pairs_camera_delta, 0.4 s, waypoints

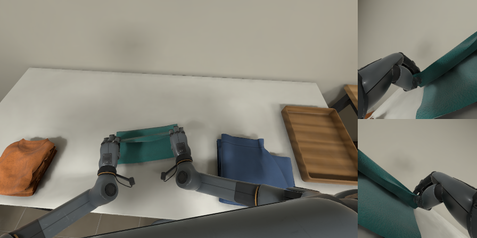R -21 73 786, -11 -23 97, -15 -96 -25, 1, tips 17 45 120, 25 62 125, 6 61 125, -13 54 121. L -267 107 764, -12 -22 97, 6 97 23, 2, tips 17 -43 121, 25 -61 125, 6 -61 125, -13 -54 121. Base. Head -9 56. Camera 1550, 0 -56 -83

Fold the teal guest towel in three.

R: position x=+0 y=+0 z=+2 rotation rx=+0.0 ry=+0.2 rz=+0.0 grip=-1 thumb thumb_x=+4 thumb_y=+24 thumb_z=-12 index index_x=-2 index_y=-21 index_z=-9 middle middle_x=+0 middle_y=-11 middle_z=-5 ring ring_x=+0 ring_y=+0 ring_z=+0 | L: position x=+0 y=+2 z=+1 rotation rx=+0.0 ry=-0.1 rz=+0.0 grip=-2 thumb thumb_x=+4 thumb_y=-25 thumb_z=-13 index index_x=-2 index_y=+20 index_z=-8 middle middle_x=+0 middle_y=+11 middle_z=-5 ring ring_x=+0 ring_y=+0 ring_z=+0 | base forward=+0 left=+0 turn_left=+0.0 | head pan=+0.0 tilt=-0.1
